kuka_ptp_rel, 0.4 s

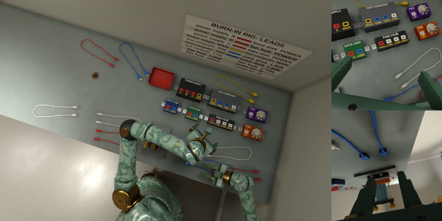R joints 87 21 -67 90 -88 87 -82, 471 60 84, -41 71 -57, -87 -49 0, 36. L joints 134 44 -83 106 125 -116 101, 569 197 275, 57 1 -82, 0 -100 -1, 110. Torso joints 193. Base. Camera 375 271 1272, 13 13 -98, 74 -67 1

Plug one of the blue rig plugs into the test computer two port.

R: PTP_REL {A1 -0.28, A2 0.16, A3 -0.13, A4 0.08, A5 -0.02, A6 -0.18, A7 -0.20}
L: PTP_REL {A1 0.00, A2 -0.05, A3 -0.01, A4 -0.03, A5 0.00, A6 -0.01, A7 0.02}
